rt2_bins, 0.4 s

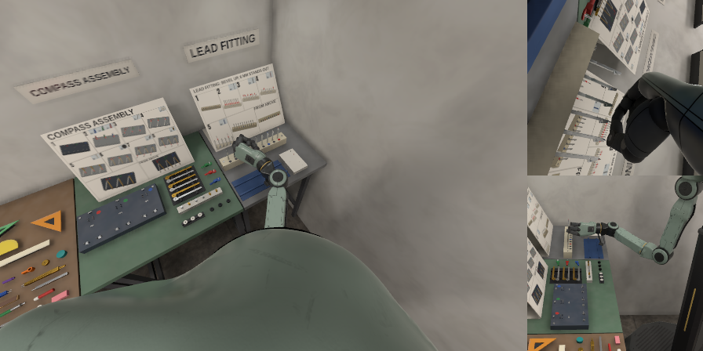R 665 247 918, 94 31 -10, -28 92 28, 0, tips 22 49 128, 25 63 130, 8 53 81, -14 50 73. Base. Head 14 56. Camera 99 18 1531, 54 14 -83, 25 -97 0

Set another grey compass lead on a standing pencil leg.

0 128 129 128 128 128 128 254 128 129 127 128 127 128 128 128 129 128 128 129 128 128 128 128 128
